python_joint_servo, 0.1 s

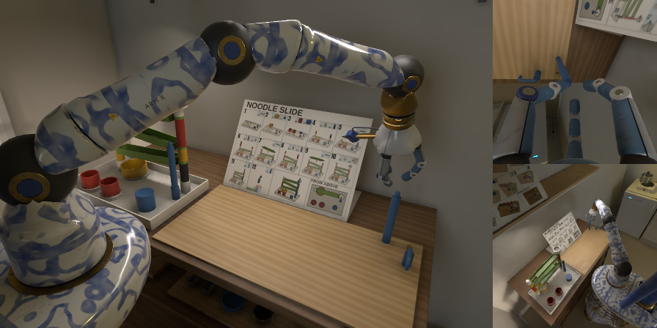R joints 38 57 -16 49 26 60 -35, 589 -453 201, 32 -9 -94, 89 -31 33, 31, tips 0 -23 147, 20 12 147, -20 11 146. Torso joints 572. Base. Camera -151 -484 554, 78 45 -44, 50 -87 0
arm.servo_j([0.655, 0.995, -0.271, 0.857, 0.453, 1.041, -0.617])
arm.gripper.move(0.031)
arm.move_thumb(0.000, -0.023, 0.147)
arm.move_index(0.020, 0.012, 0.147)
arm.move_middle(-0.020, 0.011, 0.146)
torso.move(0.572)
base.move(0.000, 0.000, 0.000)

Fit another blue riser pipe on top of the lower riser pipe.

arm.servo_j([0.670, 1.044, -0.275, 0.800, 0.456, 1.028, -0.599])
arm.move_index(0.020, 0.011, 0.146)
